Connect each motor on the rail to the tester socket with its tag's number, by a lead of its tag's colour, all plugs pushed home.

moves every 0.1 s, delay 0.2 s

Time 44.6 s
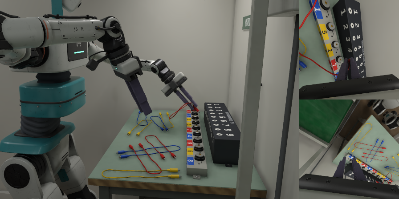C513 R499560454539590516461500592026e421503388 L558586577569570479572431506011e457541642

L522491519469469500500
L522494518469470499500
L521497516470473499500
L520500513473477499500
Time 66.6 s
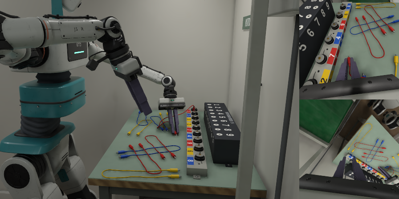C513 R499560454539591516461500592026e421504388 L532618567510583446402500481011e462541639

L507476504506512485500
L511471507509517479500
L516468510511521476500
L520468513514523475500
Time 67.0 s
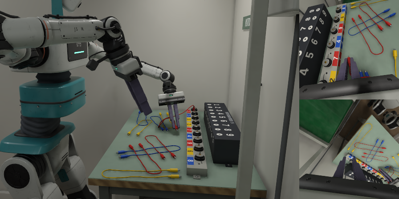C513 R499560454539591516461500592026e421504388 L534611569517585450402517495011e460538641

L523470514516524475500e499485505
L525473515517524476500
L527475516518523477500
L529477517520522478500
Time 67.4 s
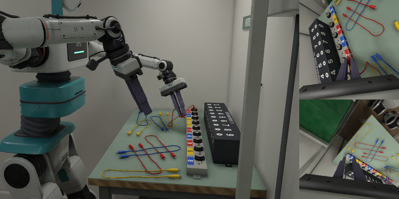C513 R499560454539590516461500592026e421503388 L545595575536585461424551541011e459531644

L530479518522522478500
L531482517523522480500
L533485517524521481500
L532489516524520483500
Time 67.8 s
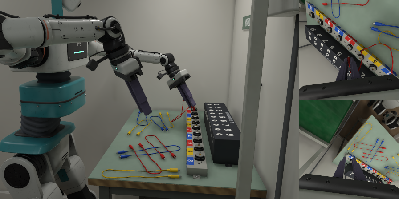C513 R499560454539591516461500592026e421503388 L556587582550582472458551575011e460528644

L530492514523518485500e510496493
L528497512521515488500e510497492
L524502509518512490500e510501491
L519506506515509492500e508503492
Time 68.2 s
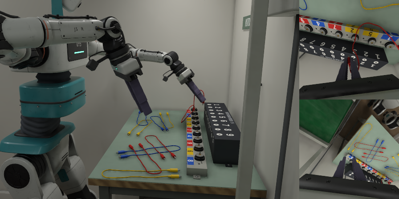C513 R499560454539590516461500592026e421503388 L571582590564576485496522597011e465527640

L513508503512507494500
L509506501509506496500
L505505500506504497500
L502503500
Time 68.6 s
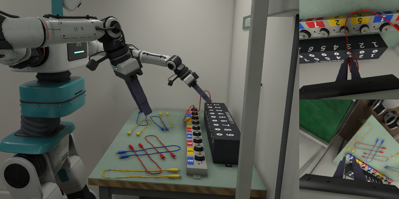C513 R499560454539591516461500592026e421503388 L578585591569572491510503599011e468528637

L500502500501500500500
L500500500
hold
hold
